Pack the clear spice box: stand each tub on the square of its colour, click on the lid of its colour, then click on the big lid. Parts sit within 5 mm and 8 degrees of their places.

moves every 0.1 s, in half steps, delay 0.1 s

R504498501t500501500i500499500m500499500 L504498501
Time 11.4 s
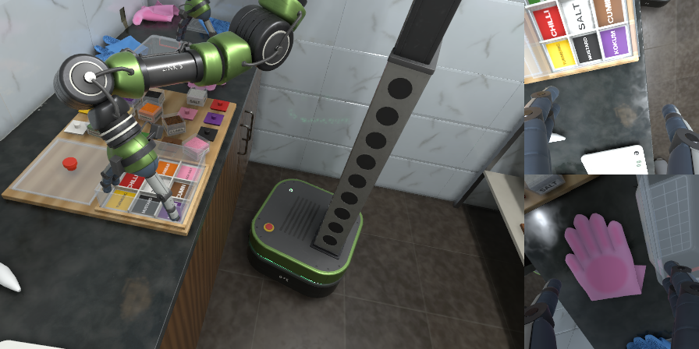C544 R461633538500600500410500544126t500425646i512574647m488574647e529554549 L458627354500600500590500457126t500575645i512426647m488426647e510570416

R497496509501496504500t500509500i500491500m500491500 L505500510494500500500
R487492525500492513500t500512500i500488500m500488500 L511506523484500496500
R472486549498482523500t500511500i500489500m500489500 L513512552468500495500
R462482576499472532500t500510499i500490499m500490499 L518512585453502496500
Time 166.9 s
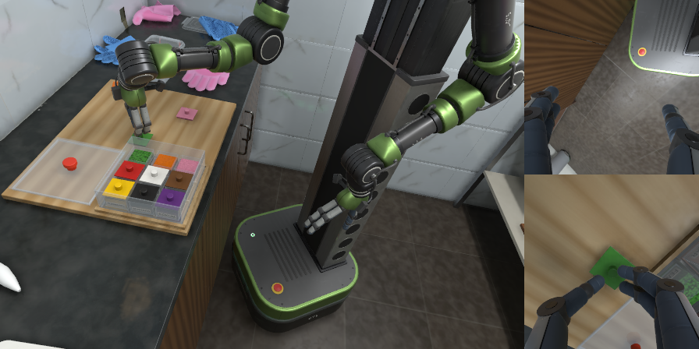C544 R433650435500600500559500419017t500482646i512516646m488516646e511597474 L570684388465593485585538536126t500575645i512426647m488426647e639577421

hold
R502518500
R502532500t500505500i500497500m500496500
R502536500i500496500m500495500
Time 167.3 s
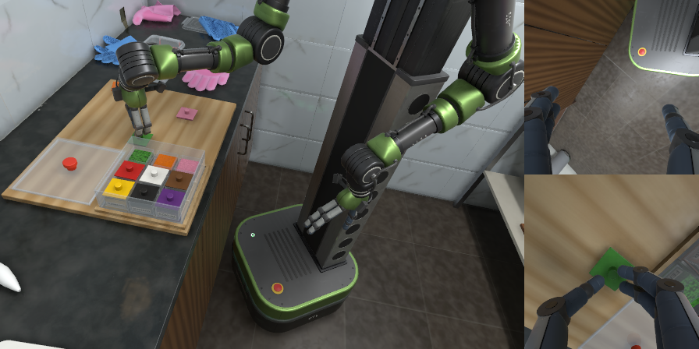C544 R434652435500600500559500419016t500483646i512516646m488516647e511597474 L570684388465593485585538536126t500575645i512426647m488426647e639577420

R500526500500500500500t500506500i500496500
R500514500t500506500i500496500m500495500
Rt500501500i500496500m500495500
Rt500503499i500498499m500498499
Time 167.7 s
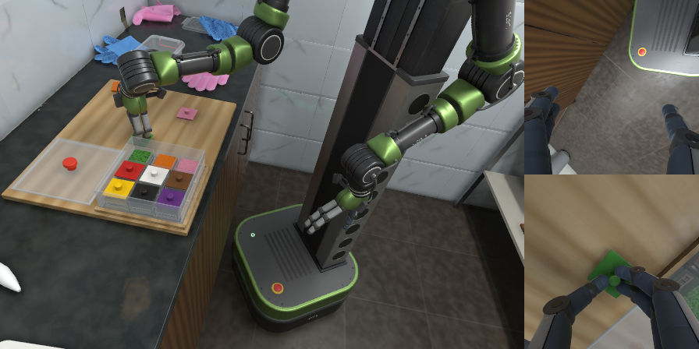C544 R433655435500600500558500419007t500488646i512512647m488512647e511597474 L570684388465593485585538536126t500575645i512426647m488426647e639577420

Rt500507496i500495497m500495497
Rt500512494i500492496m500492496
R502506502t500513494i500491496m500491496
R502500502t500511495
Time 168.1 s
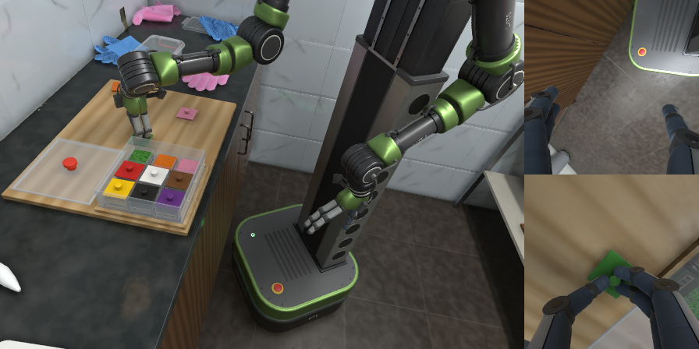C544 R433655435500600500559500419004t500490644i512511646m488511646e511597474 L570684388465593485585538536126t500575645i512426647m488426647e639577420

R502494502
R502476500
R502450500
R503420493
R506394485
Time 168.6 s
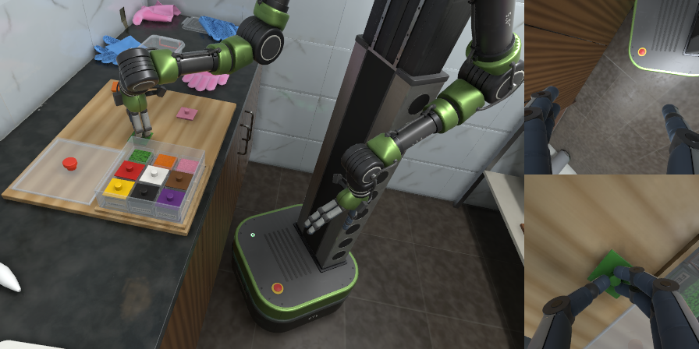C544 R433651434500600500559500419004t500490644i512511646m488510646e511597474 L570684388466593485585538536126t500575645i512426647m488426647e639577421

R513390457
R523406421
R531438393
R533470385
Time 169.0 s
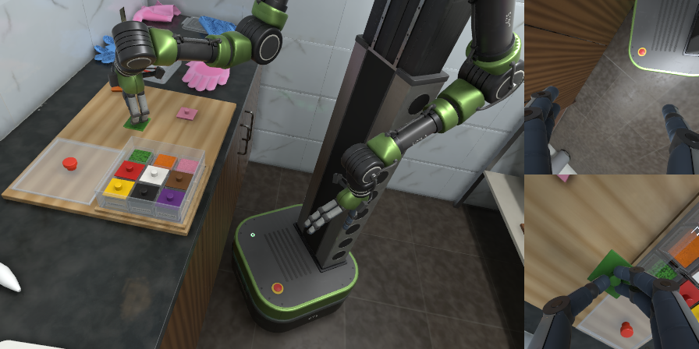C544 R436635427500600500559500419004t500490644i512511646m488510646e508595468 L570684389465593485585538536126t500575645i512426647m488426647e639577420

R530498402
R522516429
R513522459
R507516481
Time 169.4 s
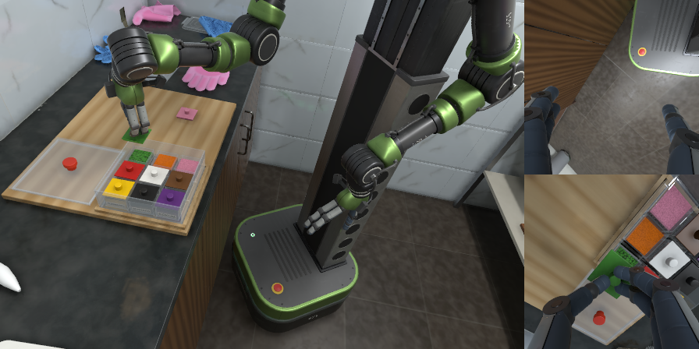C544 R440634411500600500559500419004t500490644i512511646m488510646e507591460 L570684388465593485585538536126t500575645i512426647m488426647e639577420

hold
hold
hold
R504516499509500507500
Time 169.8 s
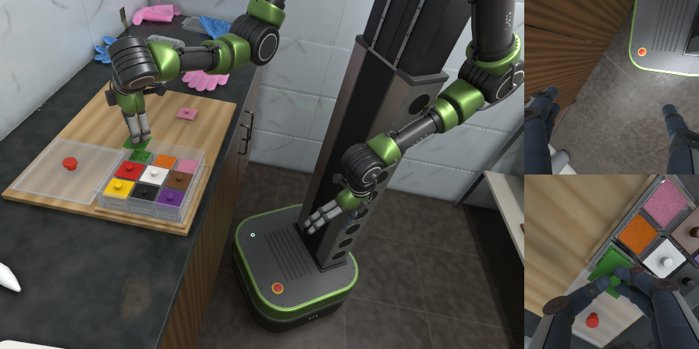C544 R440636409500600500559500419004t500490644i512511646m488510646e507591460 L570684388465593485585538536126t500575645i512426647m488426647e639577420

R506532497516502511500
R504542497518502513500
R502538500514502510500
R498530502
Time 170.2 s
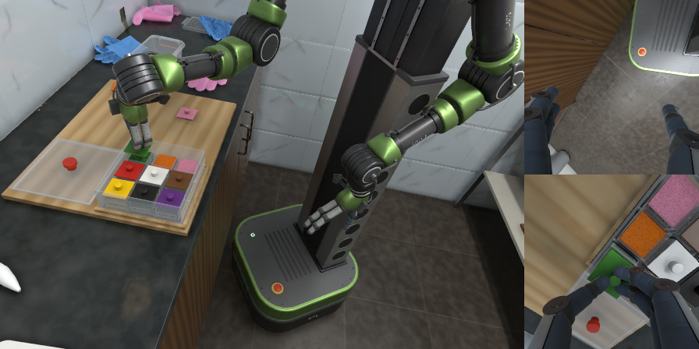C544 R441641409494599509557510419004t500490644i512511646m488510646e507590458 L570684388465593485585538536126t500575645i512426647m488426647e639577420

R500520502
R502512500
R505506495498500500500
R504506497491500495500
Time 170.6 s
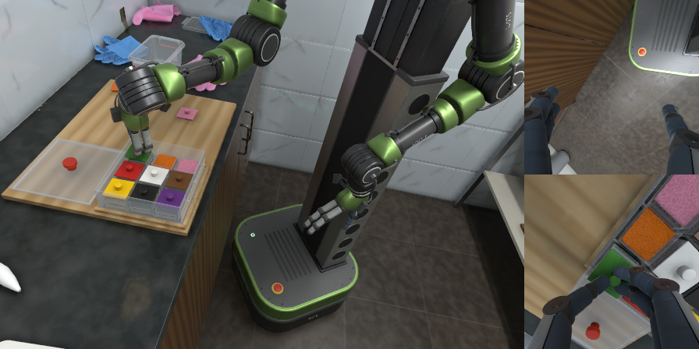C544 R441644409493599510557512419004t500490644i512511646m488510646e507590457 L570684388465593485585538536126t500575645i512426647m488426647e639577420

R500510502484500491500
R497514509484500487500
R495518509486500488500
R497524509491500493500
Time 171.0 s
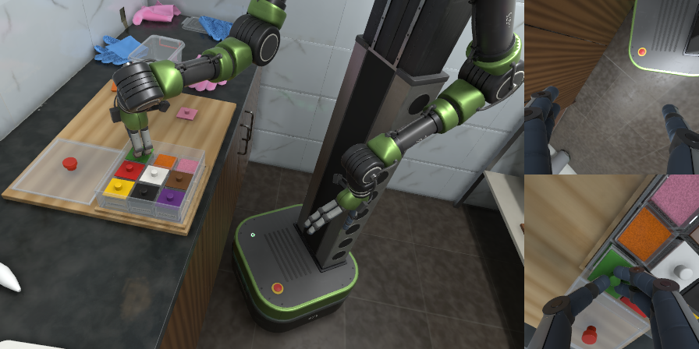C544 R441646409498600503558503418004t500490644i512511645m488510645e507591459 L570684388465593485585538536126t500575645i512426647m488426647e639577420

R499530506
R501538506
R501542504
R501542504
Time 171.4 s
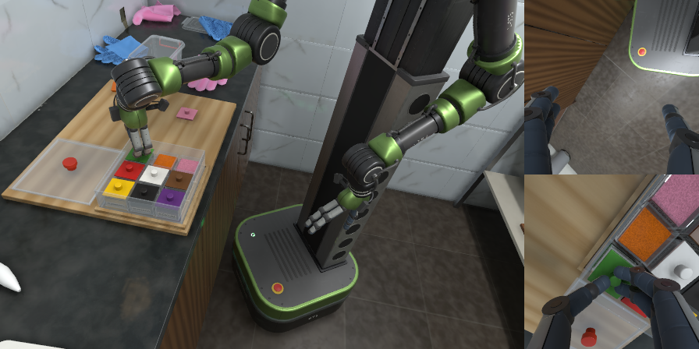C544 R440646409499600499558500418004t500490643i512511645m488510645e507591460 L571684389465593485585538536126t500575645i512426647m488426647e639576420

hold
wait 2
R499522504
R499504504
R499490504
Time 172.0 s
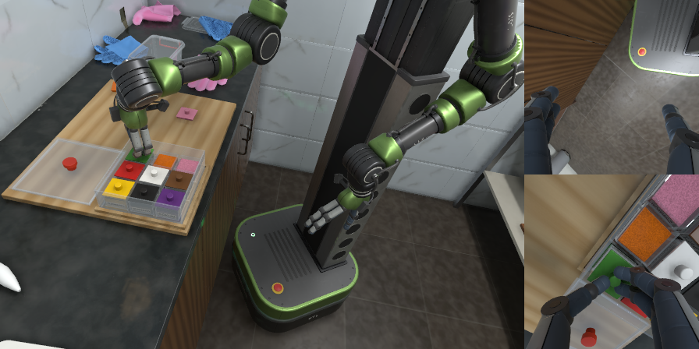C544 R440646409499600499558500418004t500490643i512511645m488510645e506591460 L571684389465593485585538536126t500575645i512426647m488426647e639577420

R501478504
R501476504
hold
hold
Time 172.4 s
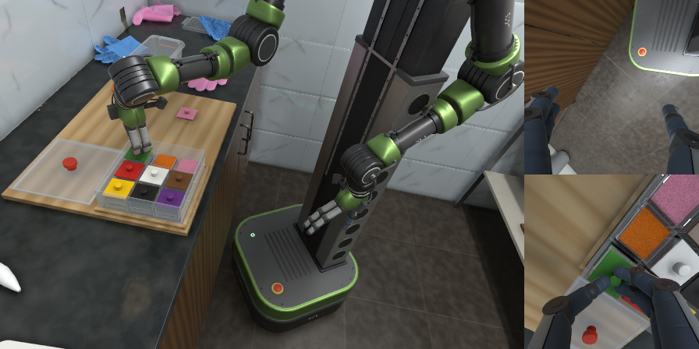C544 R440644409500600500558500418004t500490644i512512645m488510646e507591460 L570684388466593485585537536126t500575645i512426647m488426647e639577421

hold
hold
hold
R502506502
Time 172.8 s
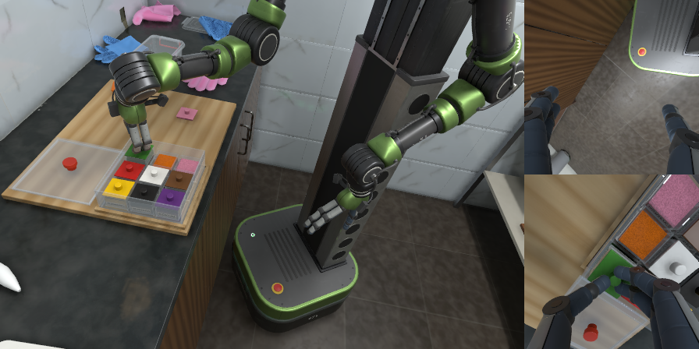C544 R440643409500600500558500418004t500490644i512512645m488510646e507591460 L570684388465593485585538536126t500575645i512426647m488426647e639577421

R504512501500502500500t500508497i500494498m500494498
R504516501t500503499i500498499m500498499
R504512501t500499500i500501500m500501500
R502508502t500498500i500502500m500502500
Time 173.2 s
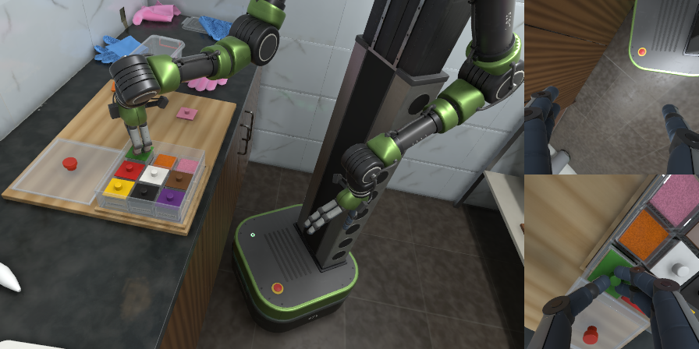C544 R440645409500600500557500418005t500490644i512512646m488511646e507591460 L570684388465593485585538536126t500575645i512426647m488426647e639577421

Rt500497500i500503500m500503500
Rt500496500i500504500m500504500
Rt500493500i500507500m500507500
Rt500494501i500506501m500508501
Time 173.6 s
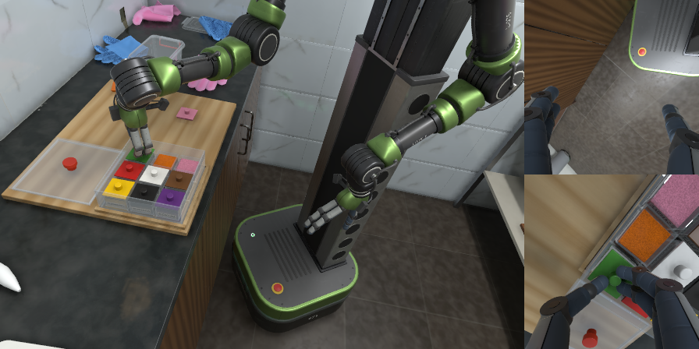C544 R441646409500600500557500418010t500487644i512515646m488513646e507591460 L570684388465593485585538536126t500575645i512426647m488426647e639577421

Rt500495501i500503501m500506501
R500494502t500496501m500503501
R500486502t500496501
R500474502
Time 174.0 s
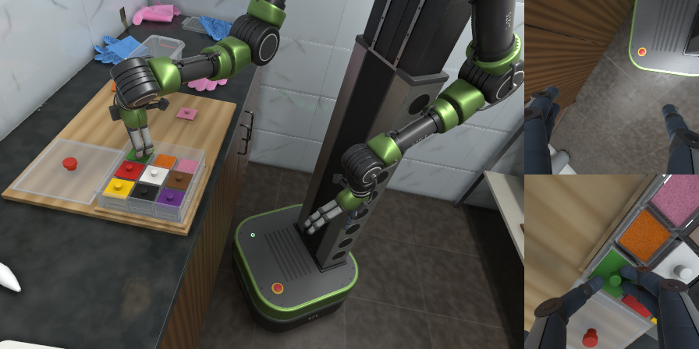C544 R441645409500600500557500418023t500480645i512520647m488520647e507591460 L570684388465593485585538536126t500575645i512426647m488426647e639577421

R502462502t500499500
R496458515500496500500t500502500i500499500m500499500
R484460539500490500500t500506498i500495499m500495499
R468470576500482500500t500501500i500499500m500499500
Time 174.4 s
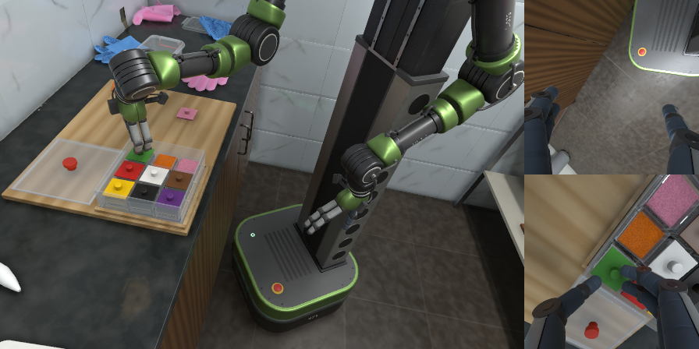C544 R440640410500600500558500418023t500479645i512519647m488520647e507592461 L570684388465593485585538536126t500575645i512426647m488426647e639577421

R454482609500476500500t500505499i500495499m500495499
R445494631500472500500t500500501i500499500m500499500
R441502642500470500500t500503499i500497499m500497499
R439506644500468502500t500499500i500501500m500501500
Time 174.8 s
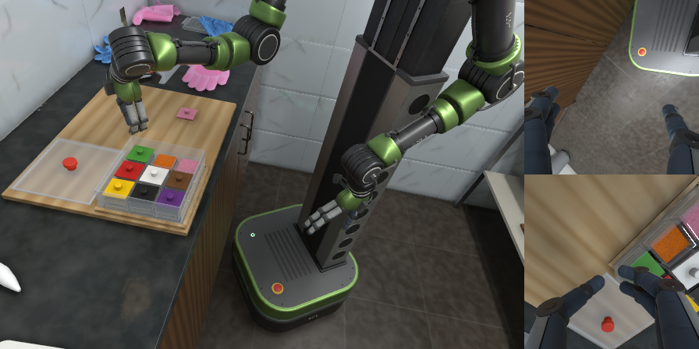C544 R433637427501600500568499427016t500483645i512516646m488516646e509596472 L570684388465593485585538536126t500575645i512426647m488426647e639577421

R439512642500468502500t500499501m500500501
R439516642500468502500t500499501i500501501m500501501
R441520642500468502500
R441522642500468502500
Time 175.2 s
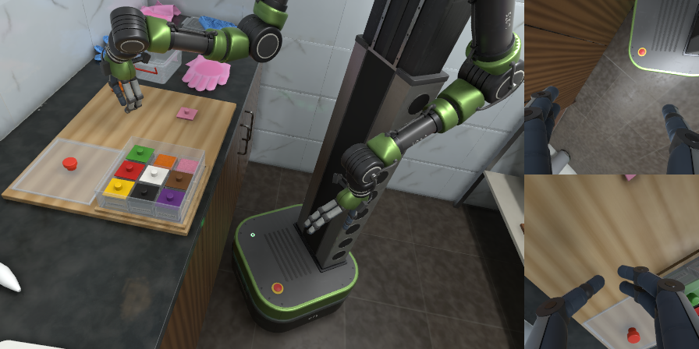C544 R422639450501600499580499440017t500482646i512517646m488517647e511598481 L570684388465593485585538536126t500575645i512426647m488426647e639577421

R441526642500468502500
R441528640500468502500
R441532640502468502500
R444532633502470502500
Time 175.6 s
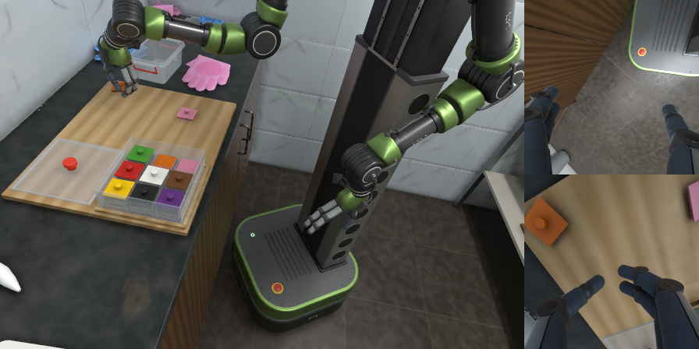C544 R413644473501600499590499456017t500482645i512516647m488517647e510599488 L570684389465593485585538536126t500575645i512426647m488426647e639577421

R448530622500474502500
R456526601500478502500
R466520577500482502500
R480514550
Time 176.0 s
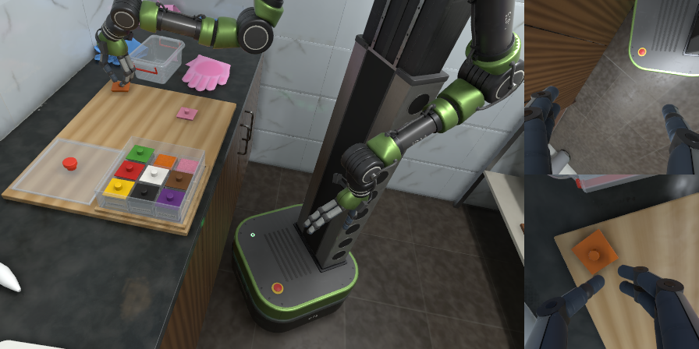C544 R404649492501600500595499469017t500482645i512516647m488517647e506598493 L570684389465593485585538536126t500575645i512426647m488426647e639577421

R491506528500494502500
hold
hold
hold
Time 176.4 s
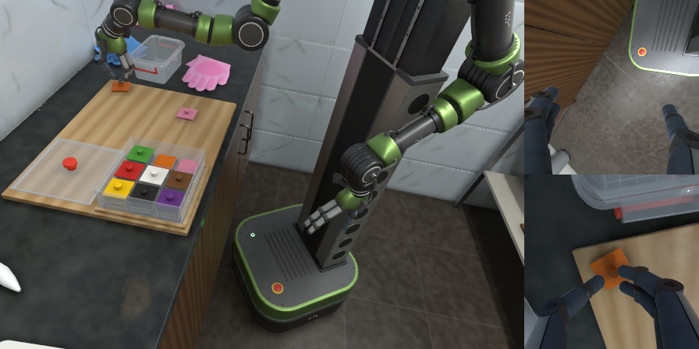C544 R402650497500600500596500473017t500482645i512516647m488517647e505597494 L570684389466593485585538536126t500575645i512426647m488426647e639577421

hold
hold
hold
R504498497
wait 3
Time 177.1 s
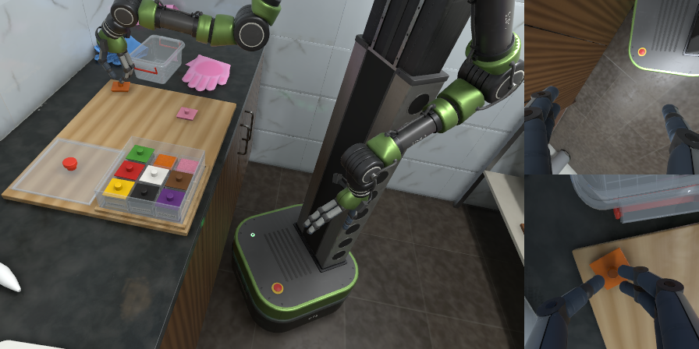C544 R402650497500600500596500473017t500482645i512516647m488517647e505598494 L570684389466593485585538536126t500575645i512426647m488426647e639577420

R502516500
R502532500t500504500i500495500m500495500
R502536500t500505500
R502528500t500505500i500495500m500494500
Rt500505500i500494500m500494500
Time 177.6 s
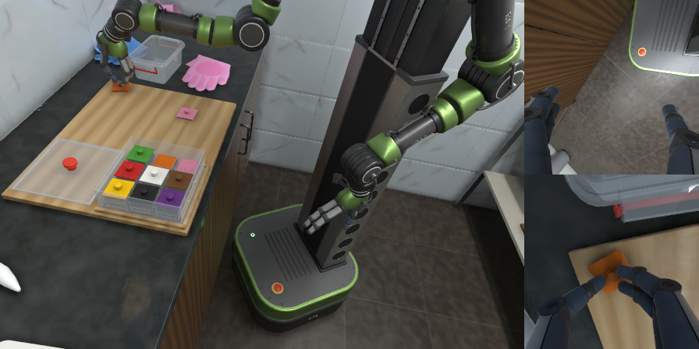C544 R402654497500600500596500473010t500486646i512513647m488513647e505598494 L570684389466593485585538536126t500575645i512426647m488426647e639577421

R502506500t500501500i500494500m500494500
Ri500499500m500499500
Rt500506497i500496498m500497498
Rt500511495i500494497m500494497
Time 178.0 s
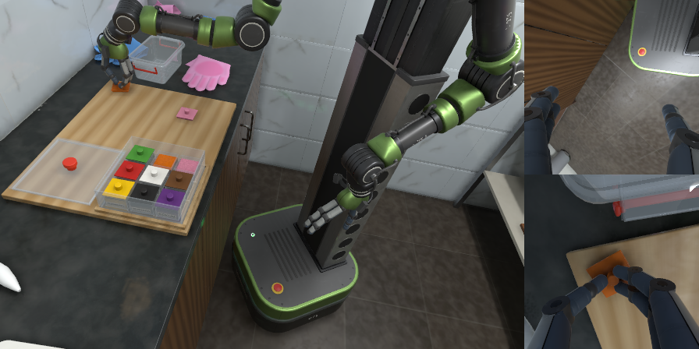C544 R402655497500600500596500473007t500487646i512510647m488510647e505598494 L570684388465593485585538536126t500575645i512426647m488426647e639577420

Rt500514494i500491496m500491496
R502500500i500491496
R504494499
R510486486
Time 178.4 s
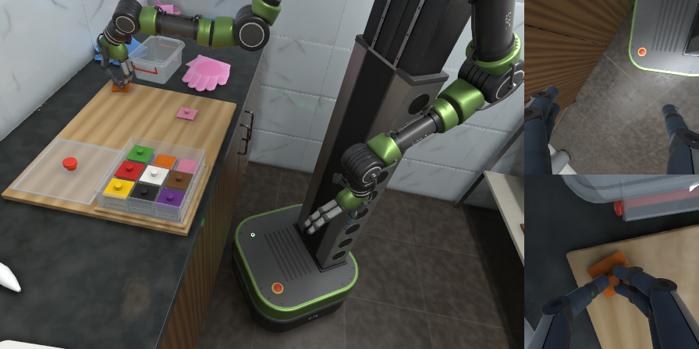C544 R402655497500600500596500473004t500489645i512510646m488510646e505598494 L570684389465593485585538536126t500575645i512426647m488426647e639577420

R523476466500502500500
R538466437500506500500
R556458411500510500500
R567454391500512500500
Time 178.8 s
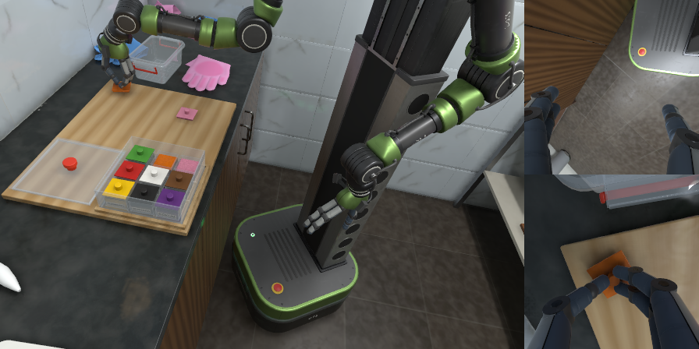C544 R406652491500600500596500471004t500489645i512510646m488510646e510599492 L570684389466593485585538536126t500575645i512426647m488426647e639577420

R573452380500512500500
R576452375500514500500
R578456373500514498500
R579458371500514498500
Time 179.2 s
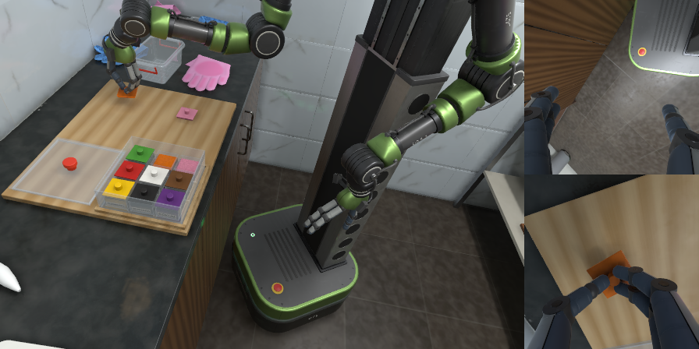C544 R416645474500600500594500466004t500489645i512510646m488510646e515600489 L570684388466593485585538536126t500575645i512426647m488426647e639577420

R579462371500512498500
R579466371500512500500
R579468371500512500500
R579472369500514498500
